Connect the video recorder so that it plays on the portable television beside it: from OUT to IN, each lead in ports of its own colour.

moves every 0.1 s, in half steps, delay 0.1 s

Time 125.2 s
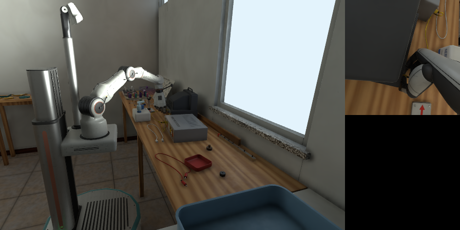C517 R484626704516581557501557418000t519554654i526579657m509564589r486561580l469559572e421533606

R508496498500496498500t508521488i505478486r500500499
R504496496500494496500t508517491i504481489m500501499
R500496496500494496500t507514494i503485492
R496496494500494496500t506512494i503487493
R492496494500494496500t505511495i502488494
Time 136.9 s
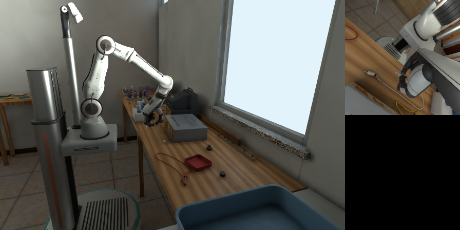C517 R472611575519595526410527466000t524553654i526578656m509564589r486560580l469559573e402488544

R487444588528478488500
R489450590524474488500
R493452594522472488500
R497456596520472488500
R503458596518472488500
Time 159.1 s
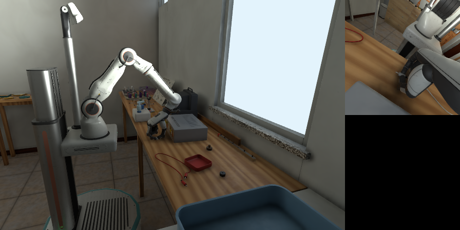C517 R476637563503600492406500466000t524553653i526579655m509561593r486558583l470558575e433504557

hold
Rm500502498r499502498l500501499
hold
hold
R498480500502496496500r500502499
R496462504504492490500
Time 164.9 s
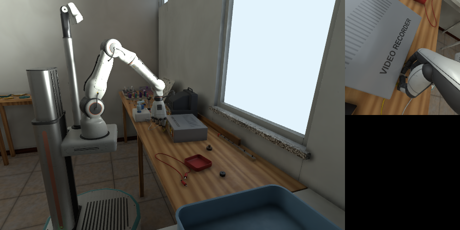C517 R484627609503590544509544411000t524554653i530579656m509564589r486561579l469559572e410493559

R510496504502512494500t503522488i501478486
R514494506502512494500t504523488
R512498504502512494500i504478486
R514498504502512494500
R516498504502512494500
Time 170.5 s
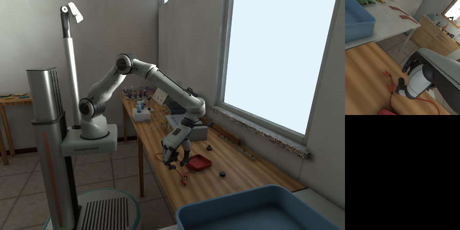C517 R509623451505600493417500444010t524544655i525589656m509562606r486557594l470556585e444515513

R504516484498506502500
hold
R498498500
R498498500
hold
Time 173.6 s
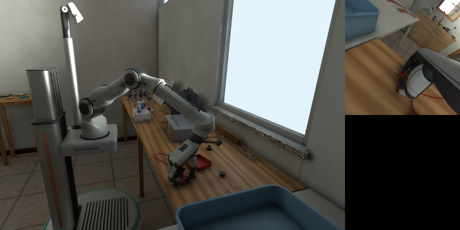C517 R515637444504600492412500452005t524547654i525586656m509562606r486557594l470556585e453529507

Ri501496500
Rt500503500i500496500
Ri500496501
Rt500503501i500496501
Rt500502499i500498499m500500499r500501499l500500499
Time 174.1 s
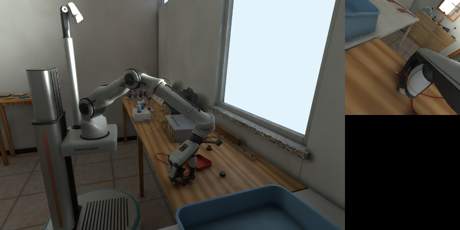C517 R515637444504600492412500452000t524550655i526581657m509562606r486557594l470556585e453529507

R498502502t501508496i501493496m500500496r500501496l500500497
Rt502513492i503488492m500499495r500500496l501500496
Rt502514493i503487493m500500495r500500496l501501496
R498498500t502515494i503486493m500500495r500500496l501501496
Rm500500495r500500496l501501497
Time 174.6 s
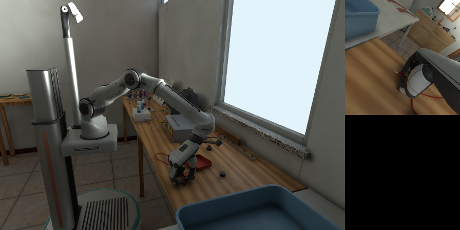C517 R515637444504600493412500452000t525553653i527579655m509561600r486557589l470557580e453529507

Rt502514494i501486493m500500496r500501496l500501497
Rm500500496r500501496l500501497
Rm500500496r499501496l500501497
Rm500500496r499501496l500501497
R494488506
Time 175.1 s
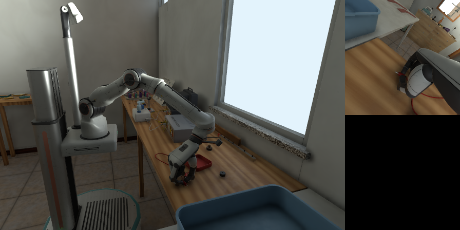C517 R515637444504600493412500452000t524553653i526579656m509561592r486558583l470558575e453529507

R490468516498498498500m500502498r500502498l500501498
R481452536498494496500
R465448565498488498500
R453454587500484500500m500501499r499502499
R451460597500482498500
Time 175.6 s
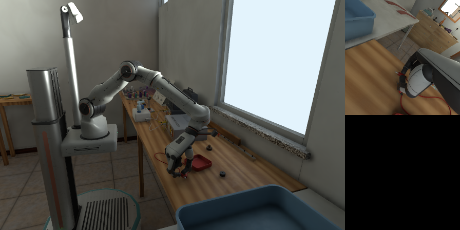C517 R509628454507599492416501446000t524553654i526579656m509563590r486560580l469560573e443513515

R449466599500482498500
R451472599500482498500
R453480603502478496500
R457486607502476496500
R461490607502476496500
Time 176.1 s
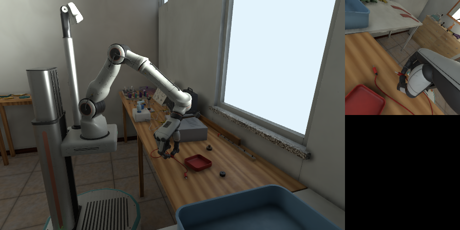C517 R497621482513599493428504431000t524553654i526579656m509564589r485561580l469560572e425497530

R465494606504474494500
R467498604506474492500
R469498606506472492500
R473498606506472490500
R475498606508472488500
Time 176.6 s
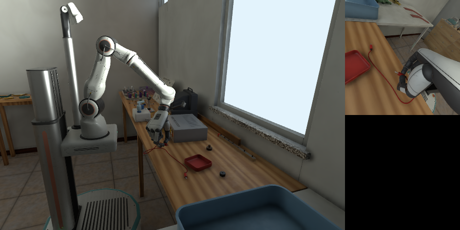C517 R489620511521598499448510415000t524553654i526579656m509564589r485561580l469560572e407489539

R475500604510470488500
R475500606512468488500
R475500606512470488500
R475500604514470490500
R477502606514470490500
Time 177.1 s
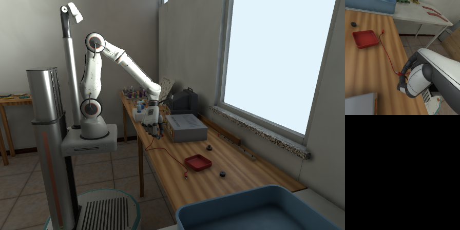C517 R483620541531594512475521405000t524553654i526579656m509564589r485561580l469560572e392486541

R479502604516470490500
R479506606516472492500
R479510604516472494500
R481514604516472496500
R483518604516476498500
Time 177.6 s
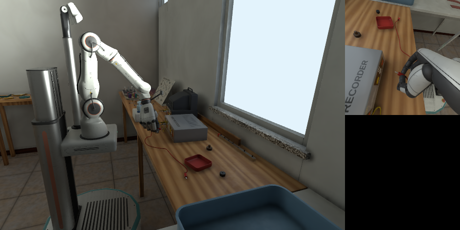C517 R477622571534589531502532405000t524553654i526579656m509564589r485561580l469560572e387486540

R485520600516478498500
R489520594514480500500
R493514574512484500500
R495510556510488500500
R496506532
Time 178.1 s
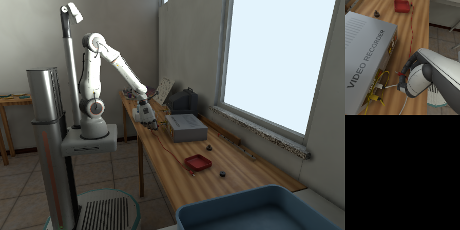C517 R473627595529584545518541411000t524553654i526579656m509564589r485561580l469560572e392487546

R500502516504496502500
R502500506
hold
R502500500502500500500
hold
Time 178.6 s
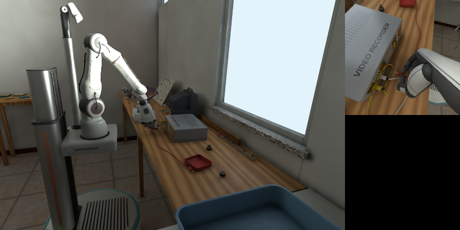C517 R473627599527584548520544412000t524553654i526579656m509564589r485561580l469560572e393487547

hold
R498498498
R502498498500498504500
R510498498498498512500
R520498500496496520500t503513494i503485491
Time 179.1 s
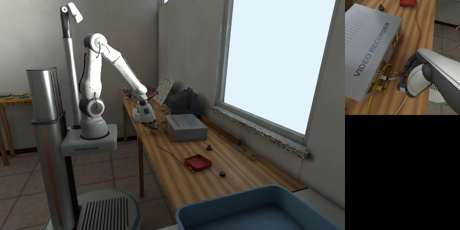C517 R473627599525584548520544413000t524553654i526579656m509564589r485561580l469560572e394487548

R528496500494496526500
R530496500494494528500
R528498502494494528500
R526500504496496522500
R524500504
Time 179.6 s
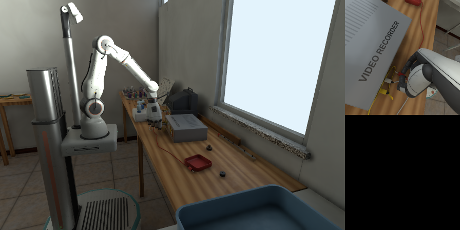C517 R479627599502590544513544411000t525553654i526579656m509564589r485561580l469560572e405490553

R520498502500498502500
R514496500
R510496492
R506496482
R506494474
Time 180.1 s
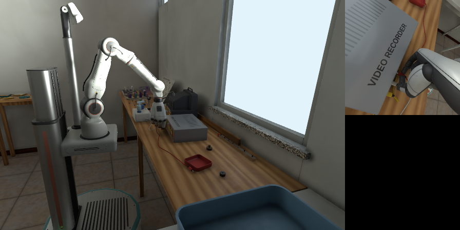C517 R483627599499590544512544411000t525553654i526579656m509564589r485561580l469560572e408491554

R506494470
R506496468
R508496468
R506498472
R504498480
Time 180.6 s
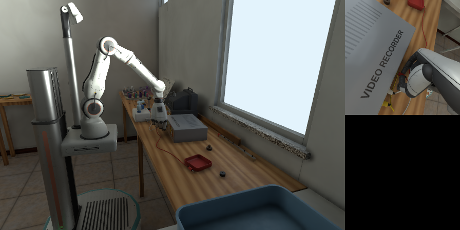C517 R485626591499590544513544411000t525553654i526579656m509564589r485561580l469560572e406490551

R500500490
R498500500
R494502510
R492502520
R486502524
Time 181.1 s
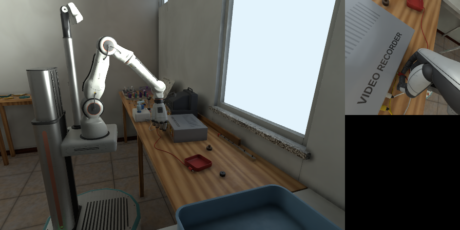C517 R485627591499590544513544411000t525553654i526579656m509564589r485561580l469560572e407490551

R480502528
R476500526
R476496520
R480496514
R486496510
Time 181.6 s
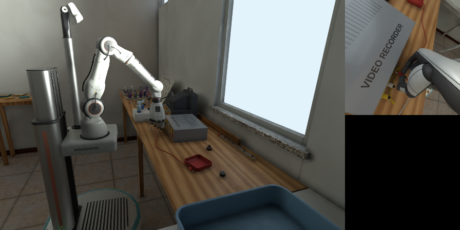C517 R480627598500590543512543411000t525553654i526579656m509564589r485561580l469560572e405490553

R492498508
hold
hold
hold
hold
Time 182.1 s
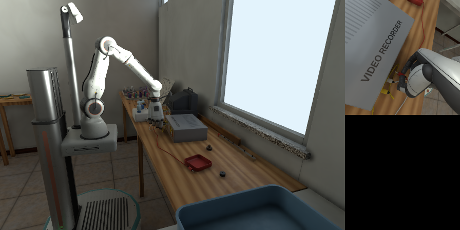C517 R478627599500590544512543411000t525553654i526579656m509564589r485561580l469560572e405490553

R500498498
R502498496
hold
hold
hold
R508500502
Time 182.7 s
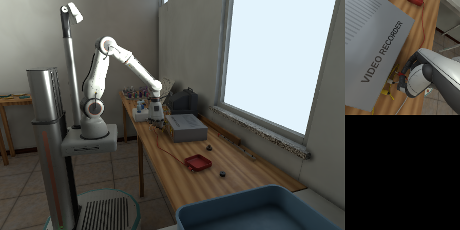C517 R479627599499590544512544411000t525553654i526579656m509564589r485561580l469560572e405490553

R514500506502502500500
R516498504
R514498502
R512498502
R508498502
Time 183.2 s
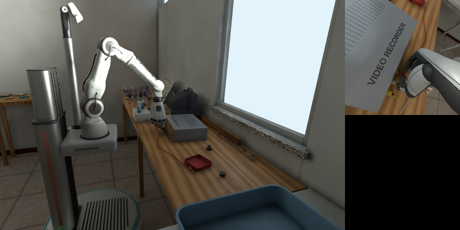C517 R483627600500590545512544411000t525553654i526579656m509564589r485561580l469560572e407491554

R506498500
R506500500
R506500500
Rt502515493i503485492
hold
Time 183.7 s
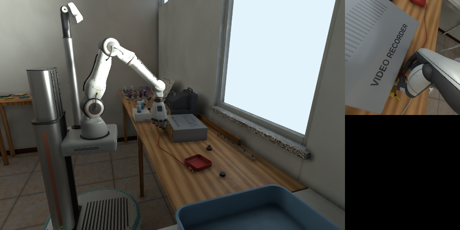C517 R484627601500590545512544411000t525553654i526579656m509564589r485561580l469560572e409491555

hold
R504498500
R508498500
hold
hold
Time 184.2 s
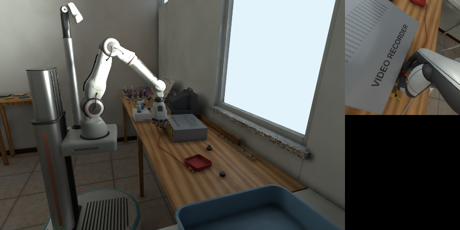C517 R485627601500590545511544411000t524553654i526579656m509564589r485561580l469560572e409492555

hold
R504498502500504496500t503518491i504482490
R508498502500510494500t504522488i505478487
R510498504502512494500t504523488i505477486
R512498504502512494500
R514496504502512494500
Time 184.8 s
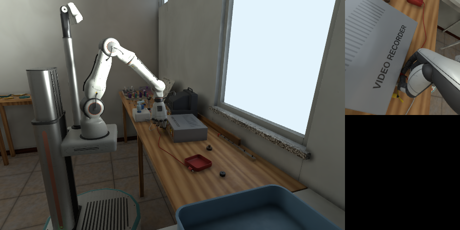C517 R486627601506589545506544411000t523554653i526580656m509564589r485561580l469560572e409492555

R516496506502510494500
R518496506502510494500
R518496506502512494500
hold
hold
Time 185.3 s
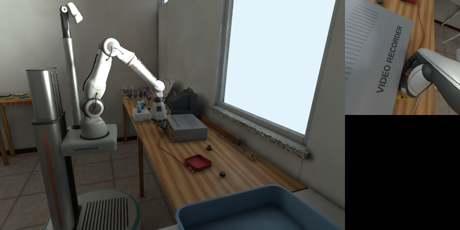C517 R488627601515588544499545411000t520555654i526580656m509564589r485561580l469560572e409492556

hold
R508496504500494498500t507519490i504479489
R504496502498490494500t506515493i503483492
R498498502498488492500t506512494i503485493
R494498500498486494500t505511495i503487494
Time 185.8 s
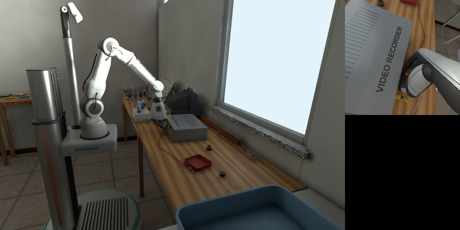C517 R488627601516588544505544410000t522554654i526580657m509564589r485561580l469560572e407491555

R492498500498486494500t504510495i502488494
R490498498498488494500t503509496
Ri501489495
Rt501508496i502490495
R492500500500500500500t501508496
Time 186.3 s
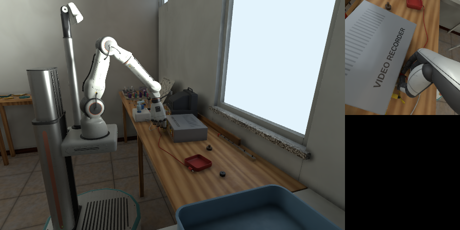C517 R487627601515588545514543411000t524554654i526580657m509564589r485561580l469560572e405490554

Ri502490495
hold
R490500500t501503498i501495497m500499504r500499502l501499502
R488500498t500496499i499503498m500497510r500497509l501498504
Rt500491500i499508499m499499510r500498507l501497510
R488496496t499490501i499508500m499500507r500498510l501497508
R490484484500500498500t500494501i499506501m500500503r500499507
R492472466500498496500i500502500m500500503r500499504l500500503
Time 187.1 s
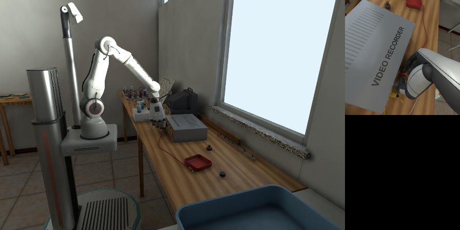C517 R485626601516588545514543411009t524545654i525588656m509562600r486558591l470556582e403489552

R497470436496492496500m500500503r500500502l500500502
R503474412488488496500m500500503
R509484398484484496500m500500503
R513490398480482498500
R515494396478484500500l501500500
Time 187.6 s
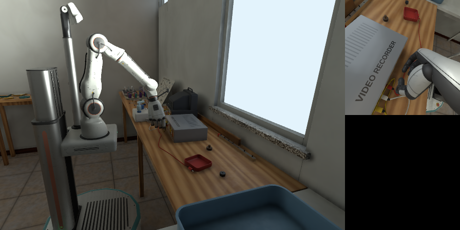C517 R486620580514591539525535410010t524544655i525590656m509562604r486557594l469555584e393487543

R519494398478486500500
R519498398476486502500
R519498400476486504500
R519498400476486506500
R521500400476486506500
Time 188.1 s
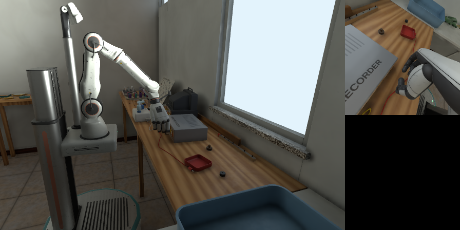C517 R490620552506597523538519409010t524544655i525590656m509562605r486557594l470556584e393486540

R521500398474486506500
R521500400476486508500
R521500398476486510500
R521504400476486512500
R521508410478488512500
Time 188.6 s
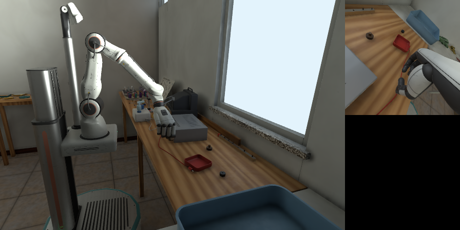C517 R495620523495600503550505413010t524544655i525590656m509562605r486557594l470556584e400487539

R517512420480490512500
R513516444486494508500
R508520466492498506500
R504516484494500504500
R500508494
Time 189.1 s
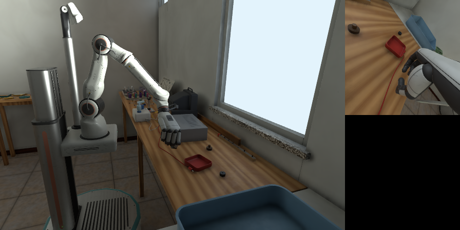C517 R498624507486599492555501416010t524544655i525590656m509562605r486557594l470556584e409490537

hold
hold
hold
hold
hold
R498500500
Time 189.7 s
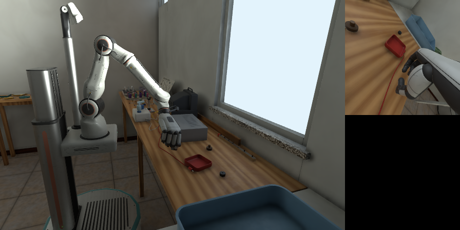C517 R498625506486598490555500416010t524544655i525590656m509562605r486557594l470556584e410490537

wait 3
R504510500
R508524502
R510534504
R510534504500498500500
R506530502
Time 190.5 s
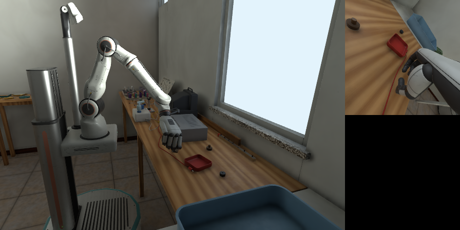C517 R500630507485598491555500416010t524544655i525590656m509562605r486557594l470556584e416492537

R502526500
R500520500
R498514500
hold
hold
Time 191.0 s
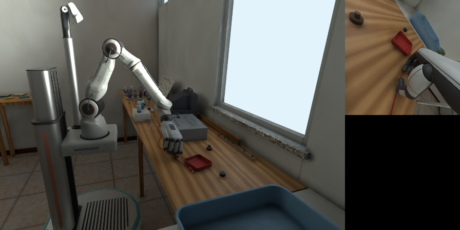C517 R501636507485598490555500417010t524544655i525590656m509562605r486557594l470556584e420494537

R498502502
R492502510t500501500i499499501
R484502524i499500500
R475502540t500502499i500497499m500500499r500500498l500500499
R467502552t500504498i501495498m500500495r500500496l501500496
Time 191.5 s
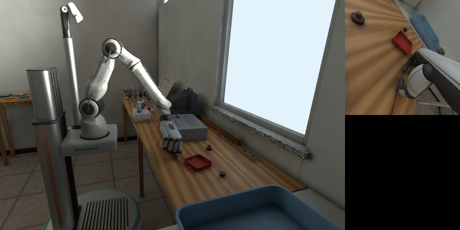C517 R499636510486598490555500417010t525545654i525591656m509562605r486557594l470556584e418493539

R465502557t500505498i501494498r500500496
R465500557m500500495r500500496l501501496
R467500554t500496502i499503502m500500503r500500503l500500503
R467502554m500500503r500500503l500500503
R469504548m500500503r500500503
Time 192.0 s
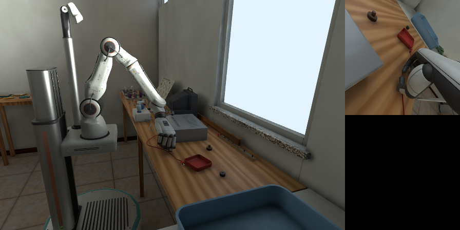C517 R490636525486598490555499417006t524547654i525588656m509562602r486557591l470556582e414492544

R471504544m500500503r500500502l500500502
R476504534502502502500
R482504526r500500501
R490504514502500502500i500498500
R494504506i500497500
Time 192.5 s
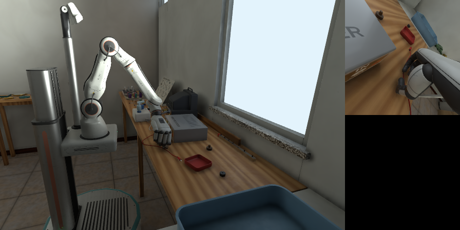C517 R485636535486599490555499416011t524544655i524591657m509561605r486557594l470556585e411491547

hold
Ri501496500
R500500500500500500500
R498500500
Ri500497500
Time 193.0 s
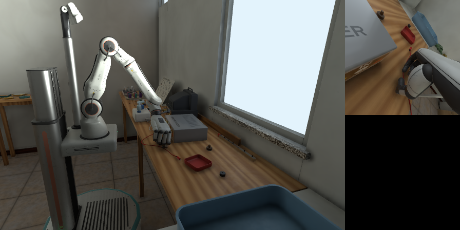C517 R485636535486599490555499416010t524544655i525589657m509562605r486557594l470556585e411491547

R498500498502500502500
R498496498
R500480498502502496500
R502464496504506488500
R506450492504516484500i500501500
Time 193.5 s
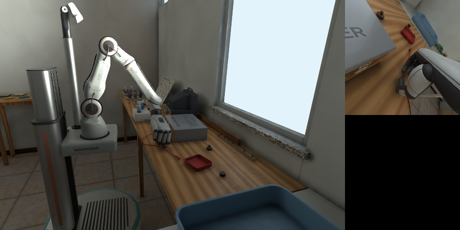C517 R485633535488599491554499416009t524544655i525587657m509562605r486557594l470556585e407489545

R508448486504526484500i500502500
R512450484504532486500
R510458484502534488500
R510462484502534488500
R512462482502534488500
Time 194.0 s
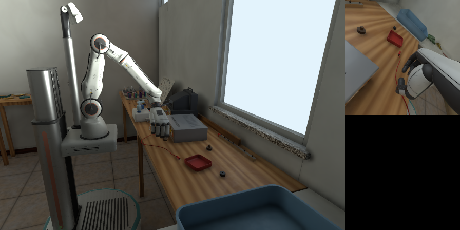C517 R488621532501600496530496405010t524544655i525589657m509562605r486557594l470556585e400488542

R514464478504534490500
R514466478504534490500
R516472478504534492500
R516476476502534492500
R518480474502534494500
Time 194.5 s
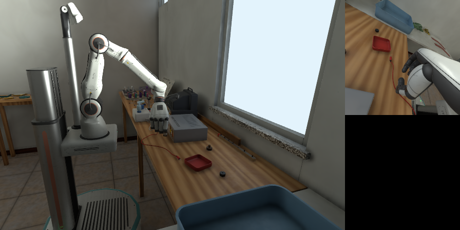C517 R492612526510600498497499400010t524544655i525589657m509562605r486557594l470556585e402488542

R520482472502536494500
R522486470502536494500
R520492470502534496500
R522500470502534498500
R522508470502536498500
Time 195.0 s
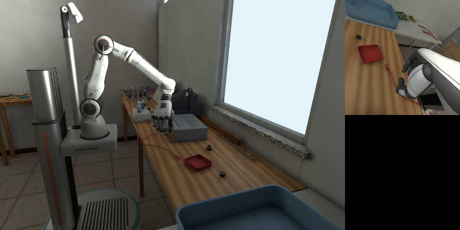C517 R498608518514599497464502407010t524544655i525589657m509562605r486557594l470556585e411491541

R522514472502536500500
R520520474502536502500
R518526476502534502500
R518532478500536502500
R516532480500536502500
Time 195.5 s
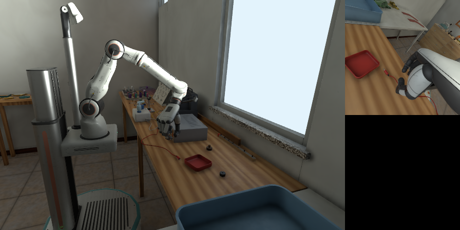C517 R503614511511599494435503424010t524544655i525589657m509562605r486557594l470556585e427498539

R514534482502534502500
R512534482502532504500
R510532484502528504500
R508532488502520504500
R504530492500512502500
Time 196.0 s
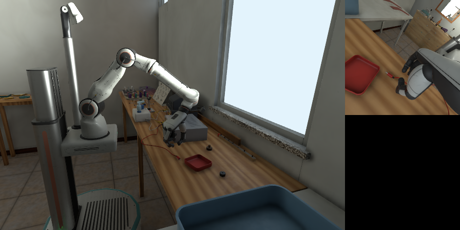C517 R507623506505600493415501447010t524544655i525589657m509562605r486557594l470556585e441508535

R502520496
R500506500500502500500
hold
hold
R502508490500502500500
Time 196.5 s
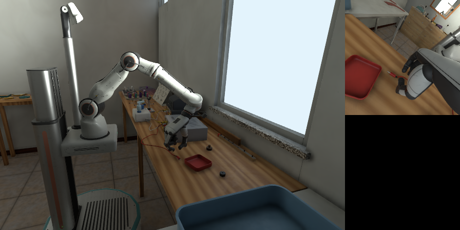C517 R508627506504600493413500451010t524544655i525589657m509562605r486557594l470556585e443510535

R508518482500506500500
R512526476500506500500
R510528478500506498500
R504530486
R502526494500502498500
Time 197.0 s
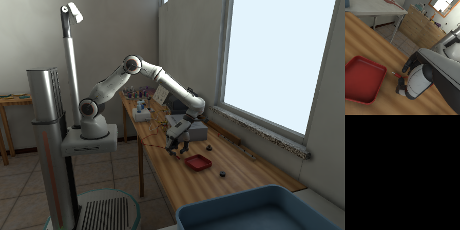C517 R510633501503600493411500455010t524544655i525589657m509562605r486557594l470556585e449515532

R500520498
R498512500
R498506500
hold
hold
